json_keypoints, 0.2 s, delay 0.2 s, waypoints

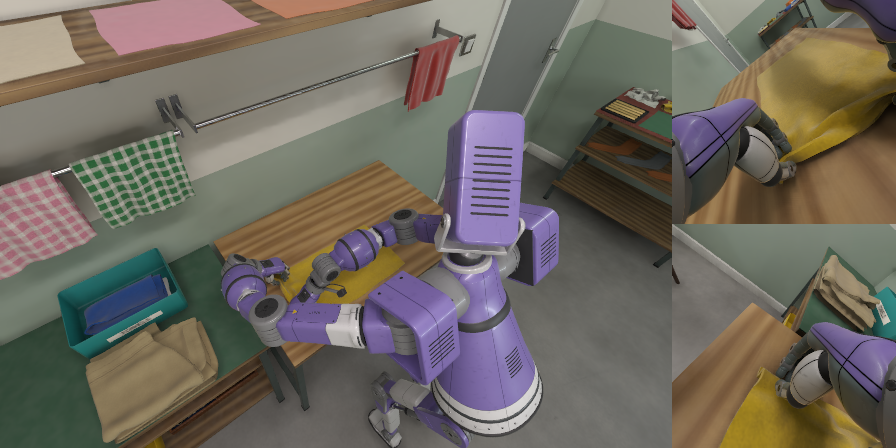R 357 265 15, 0 -6 -100, 0 100 -6, 3, tips 16 43 121, 21 61 125, 4 61 124, -13 58 122. L 533 263 15, 0 -12 -99, 0 99 -12, 13, tips 16 -35 123, 21 -63 125, 4 -62 125, -13 -63 122. Base. Camera -79 496 1052, 52 -41 -75, -60 -80 2
{"right": {"points": [356.6, 272.3, 134.9, 357.1, 253.3, 15.8, 357.2, 276.2, 14.4], "thumb": [15.5, 42.7, 120.8], "index": [20.7, 60.8, 124.9], "middle": [4.2, 60.6, 124.3], "ring": [-12.5, 58.2, 121.8]}, "left": {"points": [532.1, 277.8, 134.5, 532.6, 279.0, 13.4, 532.5, 246.6, 17.4], "thumb": [16.5, -35.1, 123.2], "index": [20.7, -63.1, 125.1], "middle": [3.8, -62.5, 124.8], "ring": [-12.8, -62.9, 121.8]}, "base": [0.0, 0.0, 0.000]}

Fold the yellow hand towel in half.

{"right": {"points": [358.3, 267.8, 130.7, 358.5, 249.1, 11.8, 358.6, 269.0, 10.3], "thumb": [18.4, 62.4, 111.7], "index": [19.8, 43.4, 118.8], "middle": [4.2, 52.9, 122.1], "ring": [-12.5, 57.1, 121.8]}, "left": {"points": [533.0, 277.3, 131.2, 533.2, 269.5, 11.0, 533.2, 249.7, 14.0], "thumb": [19.4, -68.4, 107.2], "index": [19.7, -42.1, 117.0], "middle": [4.8, -52.3, 120.9], "ring": [-12.8, -57.8, 121.8]}, "base": [0.1, -0.1, 0.000]}
